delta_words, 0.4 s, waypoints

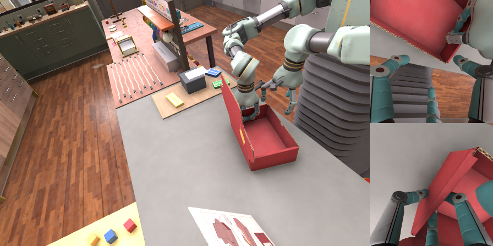R 120 615 624, -1 100 0, 11 1 -99, 3, tips 0 -13 143, 6 6 142, -4 7 141. L 243 544 610, -16 99 6, -92 -17 35, 99, tips 0 58 146, 50 -29 146, -50 -29 147. Base. Camera 650, -16 68 72, 97 23 0

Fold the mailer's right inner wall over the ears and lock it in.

R right 1 down 5 tipaway 0 open 22t500526483i473481474m524482476 L left 6 down 22 away 3 tipaway 0 open 1t500500500i501500500m500500500 B500500500
